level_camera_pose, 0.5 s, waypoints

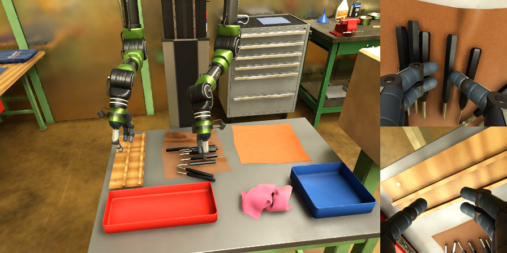R -268 608 845, 1 100 0, 25 0 97, 44, tips 0 -31 146, 12 30 147, -12 30 147. L 28 686 871, 0 100 1, 12 1 -99, 16, tips 0 17 145, 12 -16 147, -12 -15 147. Base. Camera 1560, -2 54 84, 100 4 0
R433652461501600500525500597044t500500500i500500500m500500500 L507671468500600501512501401016t500500500i500500500m500500500 B500500500

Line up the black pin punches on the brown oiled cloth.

L507673467500600501512501401015
